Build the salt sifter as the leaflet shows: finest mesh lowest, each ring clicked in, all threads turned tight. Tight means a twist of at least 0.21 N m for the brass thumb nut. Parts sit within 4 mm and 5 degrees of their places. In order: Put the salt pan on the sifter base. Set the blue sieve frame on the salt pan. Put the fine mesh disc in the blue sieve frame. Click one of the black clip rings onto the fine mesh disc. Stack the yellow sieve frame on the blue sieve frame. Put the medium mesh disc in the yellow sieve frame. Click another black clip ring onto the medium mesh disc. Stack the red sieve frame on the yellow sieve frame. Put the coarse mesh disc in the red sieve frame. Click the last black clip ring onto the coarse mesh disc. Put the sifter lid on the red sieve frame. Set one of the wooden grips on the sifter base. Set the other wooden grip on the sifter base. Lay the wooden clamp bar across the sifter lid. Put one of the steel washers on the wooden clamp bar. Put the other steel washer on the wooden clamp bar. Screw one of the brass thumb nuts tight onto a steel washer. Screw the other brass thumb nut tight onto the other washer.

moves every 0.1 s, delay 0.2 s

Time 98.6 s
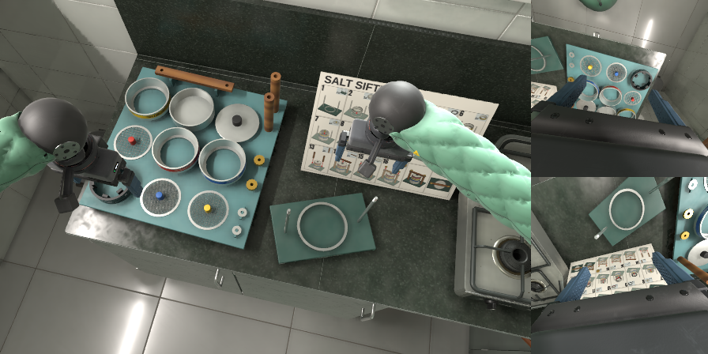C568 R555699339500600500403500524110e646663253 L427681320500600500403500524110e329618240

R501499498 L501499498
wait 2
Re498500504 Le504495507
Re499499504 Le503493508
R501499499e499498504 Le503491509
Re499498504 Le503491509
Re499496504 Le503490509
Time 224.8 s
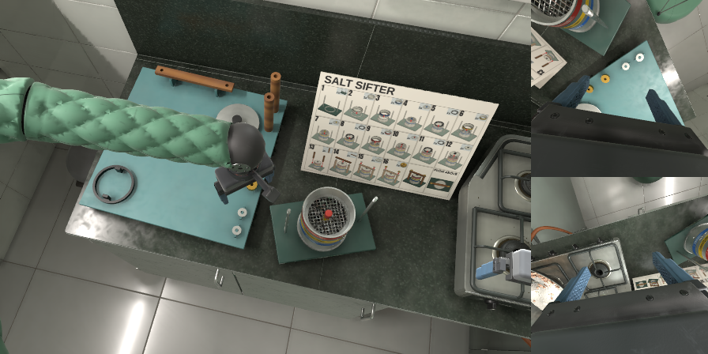C568 R618697277500600500403500524110e680640167 L486720333501600500414501448101e367621320

L447506510500484501500e460507477
L446507510500484500500e462509475
L446507509500484500500
L447507508500484500500
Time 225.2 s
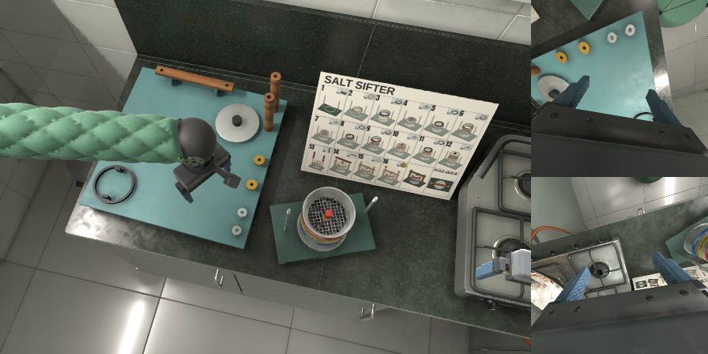C568 R618697277500600500403500524110e680640167 L462724338500600500430500429101e347624308

L446508509500484500500e467511472
L447508510500484501500e470509473
L448509510500484501500e473510474
L448510509500484500500e473511472
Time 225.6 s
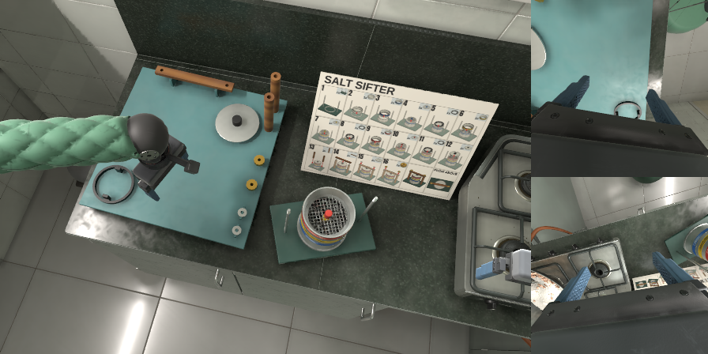C568 R618697277500600500403500524110e680640167 L440727342500600500449500414101e331629294

L448512509501484500500e475517472
L449514509501486500500e478524473
L449516509500491500500e482520476
L452518508e487513481
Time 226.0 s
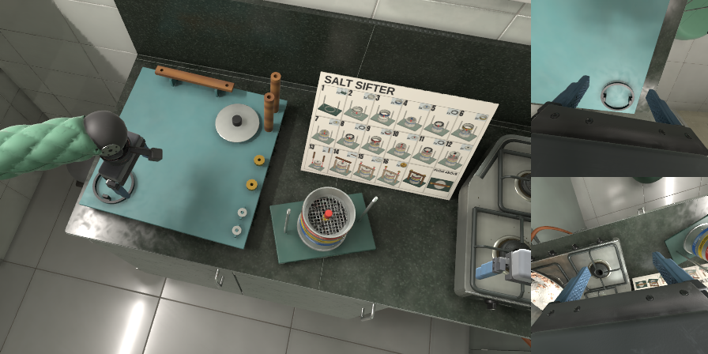C568 R618697277500600500403500524110e680640167 L418733347500600501470501405101e318636280

L461519507e493508489
L473521504e497506496
L484517502
L494511500
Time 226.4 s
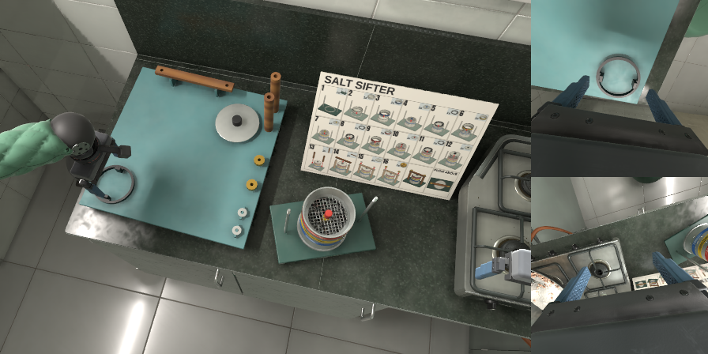C568 R617697277500600500403500524110e680640167 L401742350501600500472500404101e312641272

L499505499
hold
L500498499
hold
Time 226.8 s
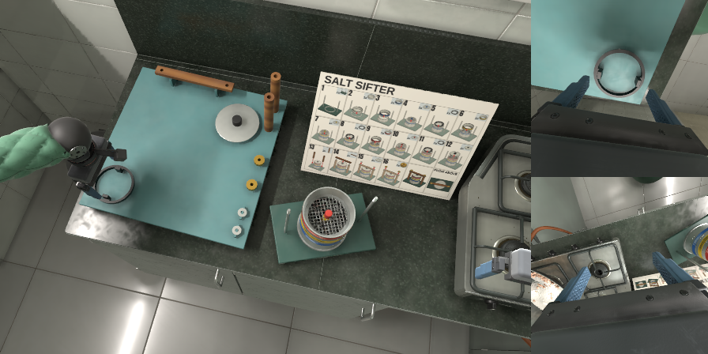C568 R617697277500600500403500524110e680640167 L399745350500600500472500404101e312642272

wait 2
L501499499
L502499499
L502498499
hold
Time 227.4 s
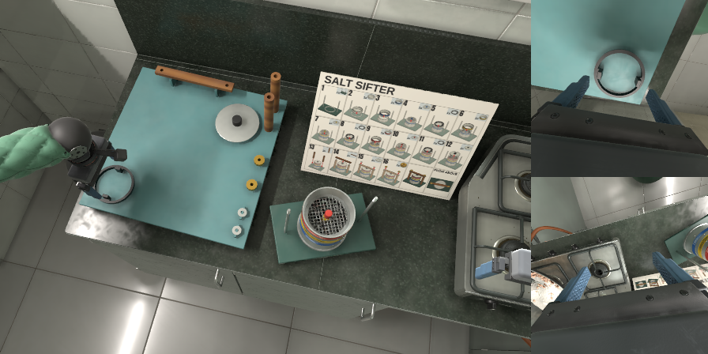C568 R617697277500600500403500524110e680640167 L399745350500600500472500404101e312641272

hold
hold
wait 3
L499504499
L499510499
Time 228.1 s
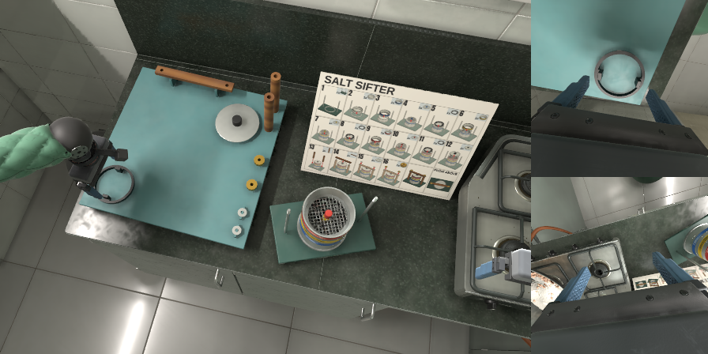C568 R617697277500600500403500524110e680640167 L400745350500600500472500404101e312641272

L499516499
L499518499
L499516499500500501500
L500509499
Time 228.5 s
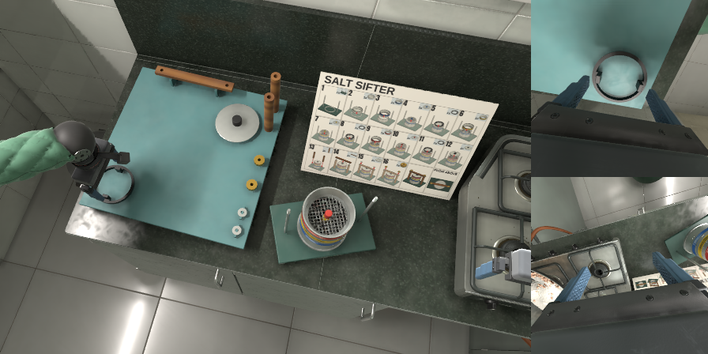C568 R617697277500600500403500524110e680640167 L399752350500600500472500404101e313643274

L500503499
hold
L500498499500500500460
L500499499500500500460
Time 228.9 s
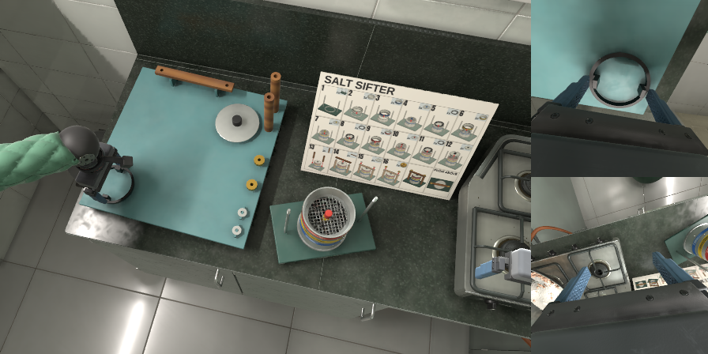C568 R617697277500600500403500524110e680640167 L399755350499600500472500404101e314644275

L500499499500500500460
L500499499500500500490
L500499499500500500490
L500499499500500500490
hold
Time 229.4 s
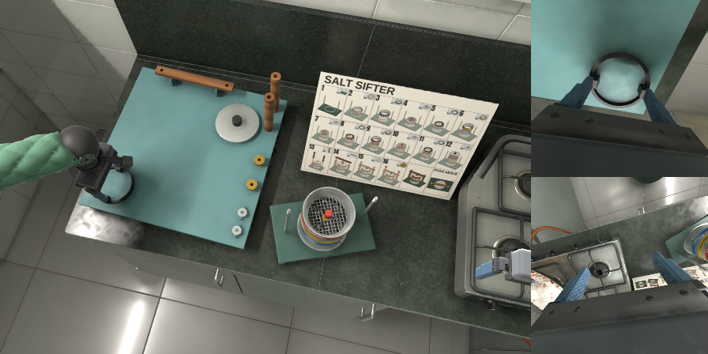C568 R617697277500600500403500524110e680640167 L399755350499600500472500404089e314644275

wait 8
L499499499
hold
hold
hold
L500492499
L501483498e501495501
L503471498500502500500e500491500
L509463497500503500500e501490501
L524463494500506500500e506492509
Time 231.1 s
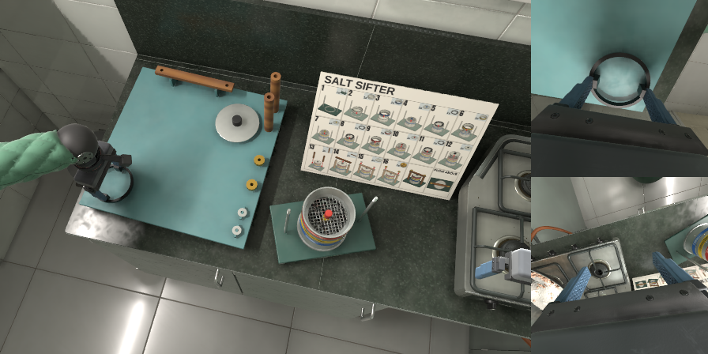C568 R617697277500600500403500524110e680639167 L399750350499600500472500404089e313642273

L539470491500510500500e513491520
L549475490500512500500e521489530
L552480490500512500500e525489534
L553483489499512500500e528491536
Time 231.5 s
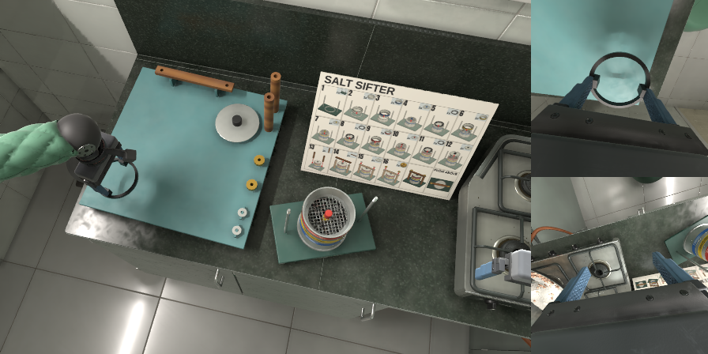C568 R617697277500600500403500524110e680640167 L412736348499600501461500408089e317638279

L553482488499512500500e531489537
L550483489500511499500e532488535
L551483488500511499500e534488535
L552482488500512499500e538489536
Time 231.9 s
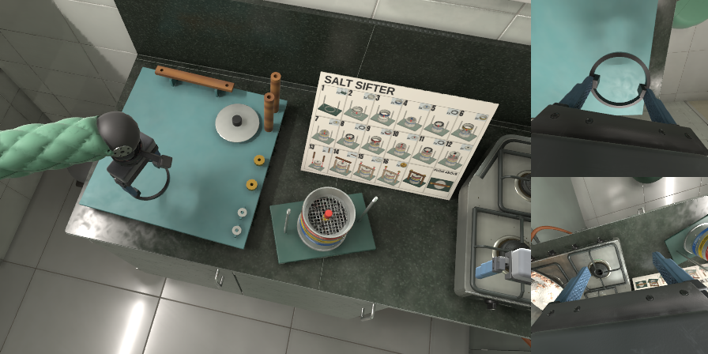C568 R618697277500600500403500524110e680640167 L434729344499600500446499416089e328633292

L552482489500512500500e539489535
L552483490500511500500e541489534
L552483490500511500500e544490533
L551482489500512499500e544489530
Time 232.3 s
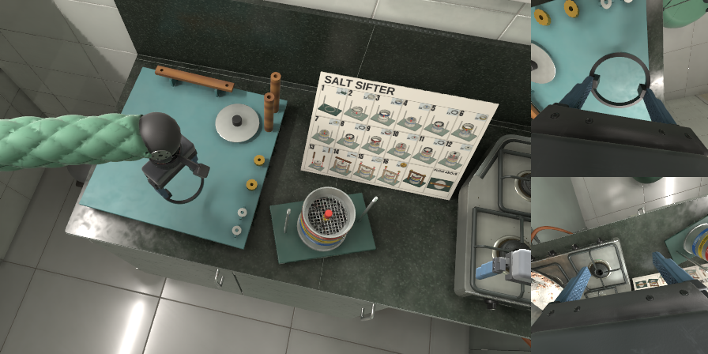C568 R618698277500600500403500524110e680640167 L457722339499600500432500427089e344628306

L550483488500512499500e545490528
L550484489500511500500e547490527
L552484489500512500500e552492527
L551485489500512499500e549493523
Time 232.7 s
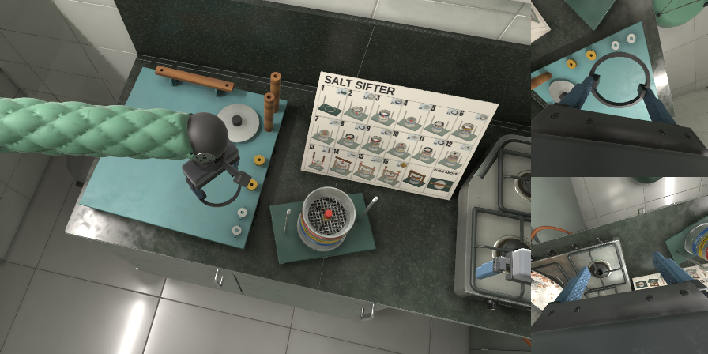C568 R618697277500600500403500524110e680640167 L480715335500600500420500440089e363622318

L552486488500512499500
L552488489500511500500
L551491490500511500500e554498518
L552494489500511499500e556500516
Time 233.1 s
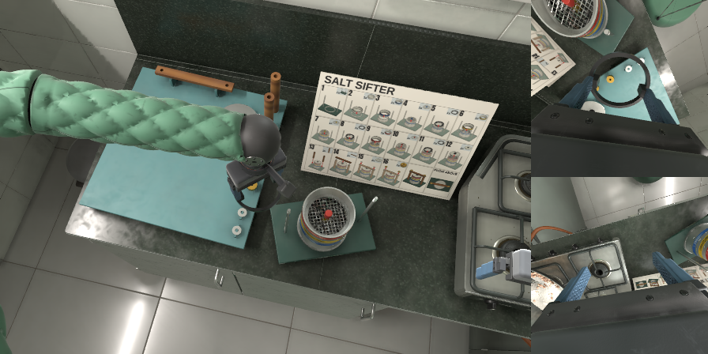C568 R618698277500600500403500524110e680640167 L503709330499600500411500455089e385619327

L553498488500512499500e557502514
L550507489500512499500
L546515490500511499500
L533523492500509499500
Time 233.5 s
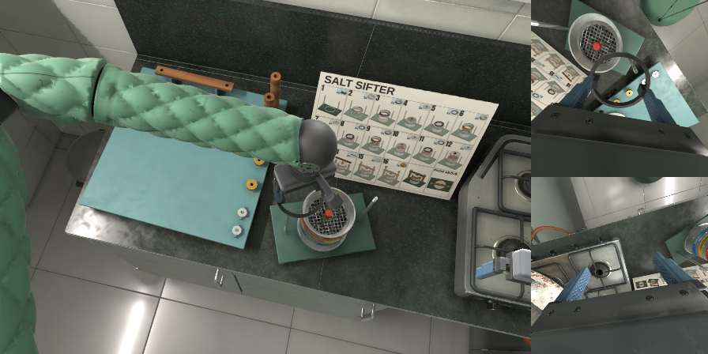C568 R618698277500600500403500524110e680640167 L526708325499600500404499471089e408619332

L519527495501508499500e528520506
L507523497501506500500e519516504
L501513499e512509502
L499506499e507507501
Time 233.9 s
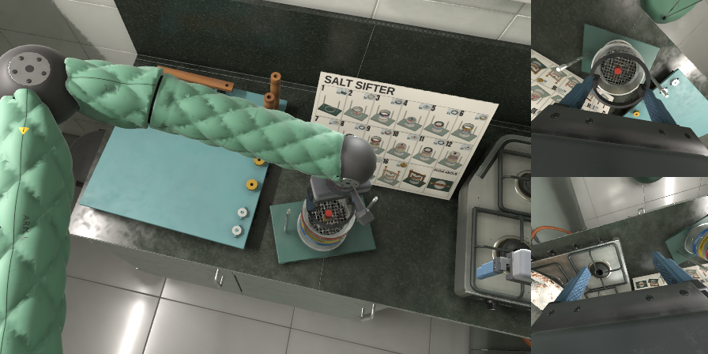C568 R618697277500600500403500524110e680640168 L539719323500600500401500484089e420625335

hold
hold
hold
hold
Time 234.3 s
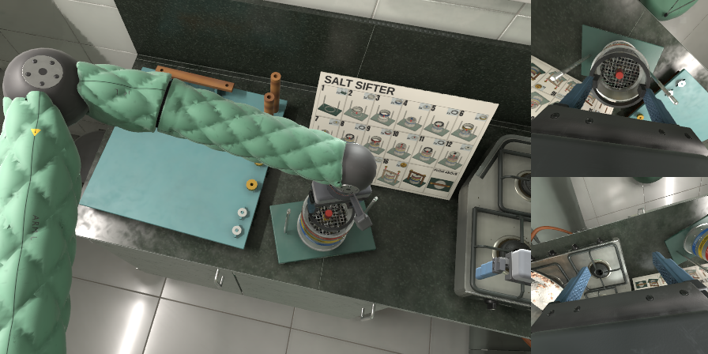C568 R618697277500600500403500524110e680640167 L540722323500600500401500485089e420626335

L498499499
L497499499
L497499499
hold
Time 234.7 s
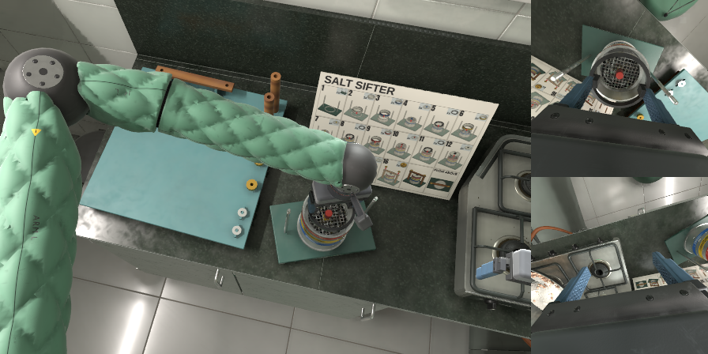C568 R618698277500600500403500524110e680640167 L540722323499600500401500485089e420626335

L498498499
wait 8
L499498499
hold
hold
L499499499
Re500494506 L499500499
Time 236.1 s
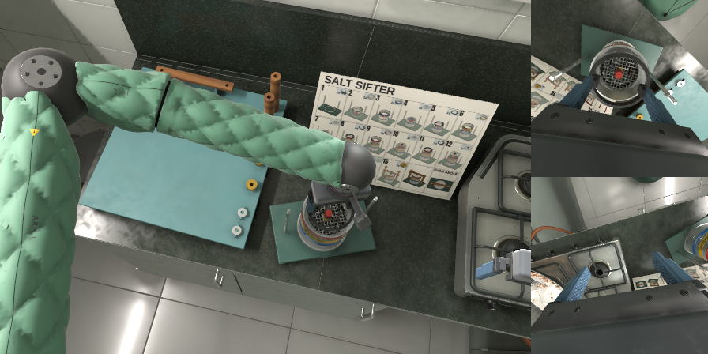C568 R618697277500600500403500524110e680640167 L539722323499600500401499485089e420626335

L499504499500501499500
L499510499
L499518499
L500520500500500499500
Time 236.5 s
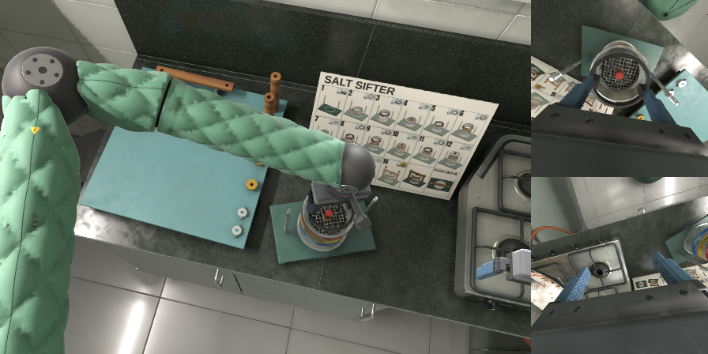C568 R618698277500600500403500524110e680639167 L539724323500600500401500486089e420627335

L500521500
L499518499e509512501
L498514499e508510501
L499511499
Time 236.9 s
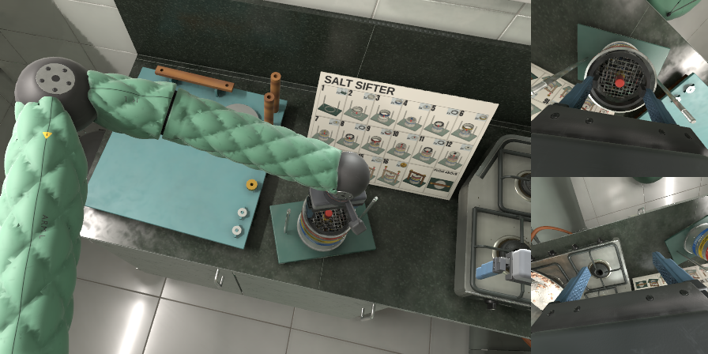C568 R618698277500600500403500524110e680639167 L540733323501600500401501486089e422632336

L499509499
L499512499
hold
L499512499
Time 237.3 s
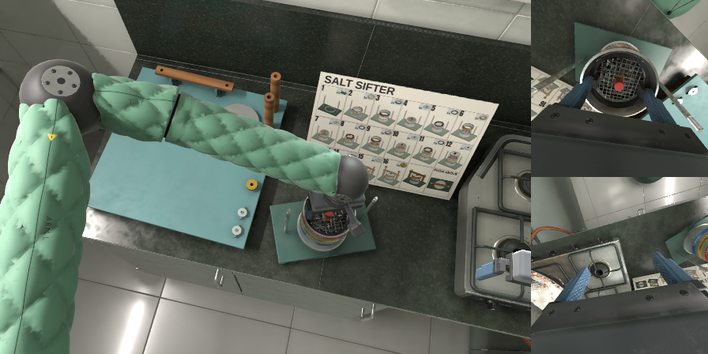C568 R617697277500600500403500524110e680639168 L540735323500600501401501486089e422634336

hold
hold
L499505499
L499500499
L499499499
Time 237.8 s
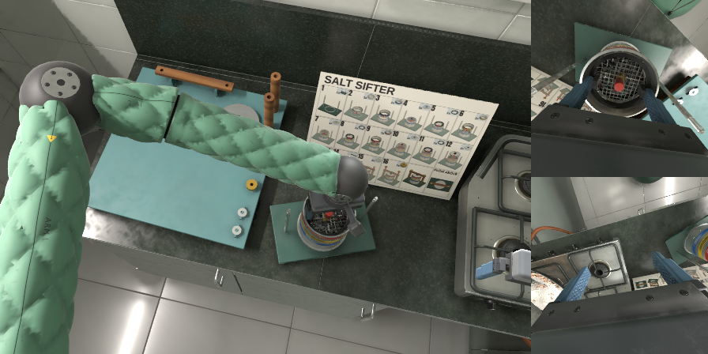C568 R618698277500600500403500524110e680639168 L540735323500600500401500486089e422634336

hold
hold
hold
L499499498500500499510
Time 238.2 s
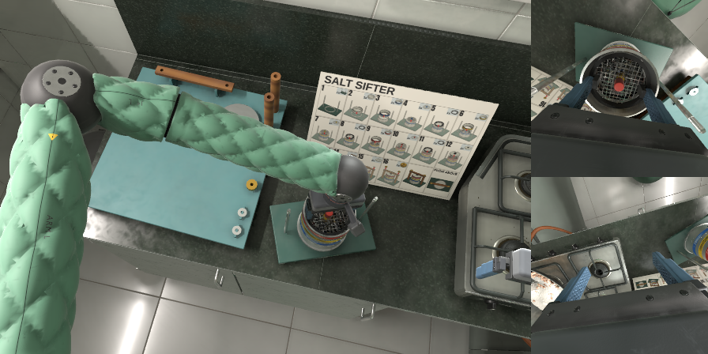C568 R618698277500600500403500524110e680639167 L540735323500600500401500486089e422634336

L499499499500500499503
hold
hold
L499498499500500500500
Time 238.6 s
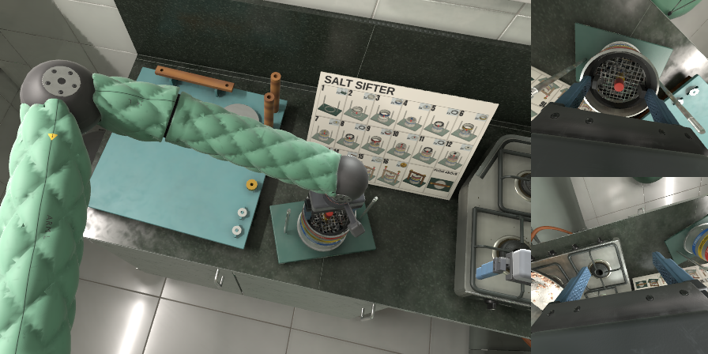C568 R618697277500600500403500524110e680639167 L540735323501600500401501486092e422634336

hold
hold
L498499499
hold
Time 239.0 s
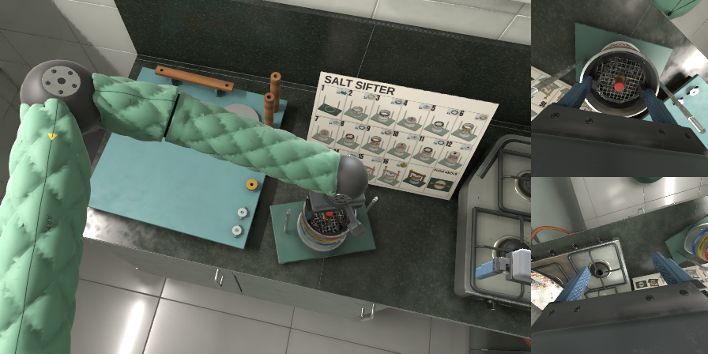C568 R618697277500600500403500524110e680639167 L540735323501600500401501486092e422634336

hold
L499499499
hold
L499498499
L499492499
L499484499
L498474500e501488499
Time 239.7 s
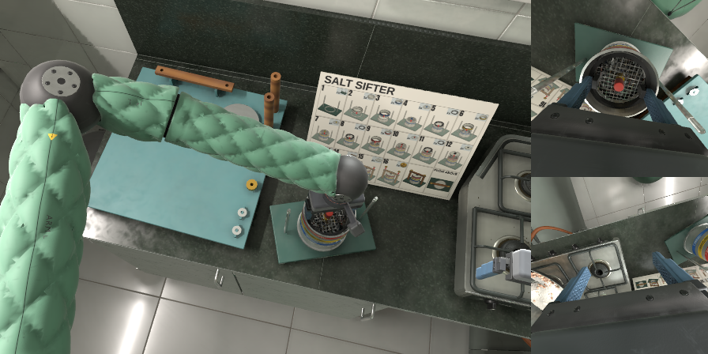C568 R618697277500600500403500524110e680639167 L540735323501600500401501486092e422633336

L495468503e498482498
L487469514500502500500
L478475525500504500460
L471485534500505500460
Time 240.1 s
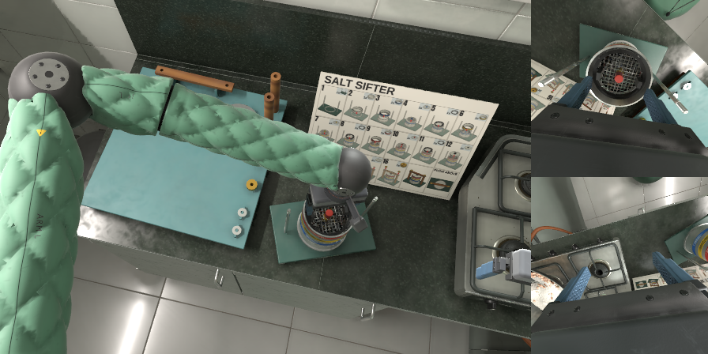C568 R618697277500600500403500524110e680639167 L539724324501600500401501487092e417626335

L467493539500506500460
L466498541500506500462e475505497
L466501541500506500500e479506497
L467503541500506500500e481507497
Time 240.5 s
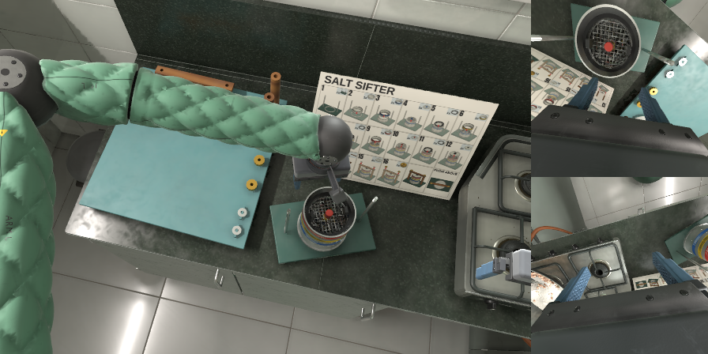C568 R618697277500600500403500524110e680639167 L527719340501600500400501495052e403625333

L467504538500505500500e483509497
L467504539500505500500e483510497
L467506540501506500500e485510497
L466506541501506500500
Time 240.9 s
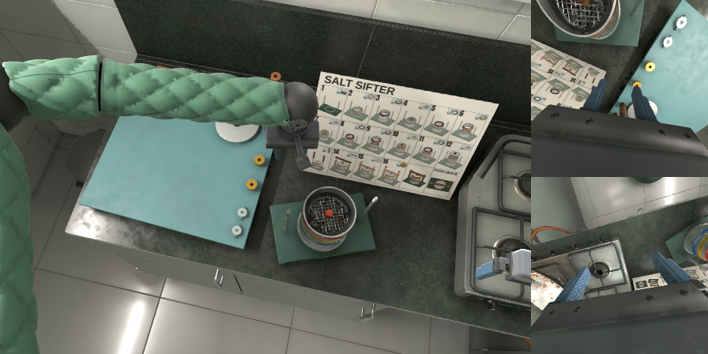C568 R618698277500600500403500524110e680639167 L513720358501600499400501503046e392628331

L466506541500506500500
L467505540500505500500
L467506539501505500500e496511500
L467509539501506500500e498509500
